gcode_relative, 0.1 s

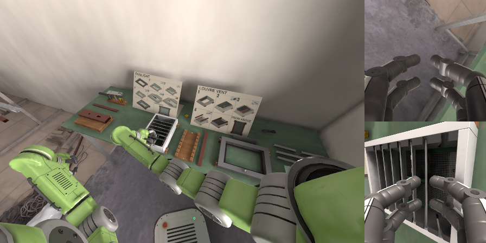R 574 100 81, 42 -43 -80, -72 38 -58, 11, tips 19 -13 146, 18 14 146, -18 13 146, -18 -13 146. L 438 502 129, 30 25 -92, 94 11 34, 13, tips 18 14 147, 18 -14 147, -18 -14 146, -18 15 146. Base. Camera 110 -11 746, 64 -12 -76, -18 -98 0

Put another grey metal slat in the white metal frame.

T1 G91 G1 X-0.8 Y0.3 Z0.9 A0.0 B0.0 C0.0 S12.4
T2 G91 G1 X0.0 Y0.0 Z0.0 A0.0 B0.0 C0.0 S11.9
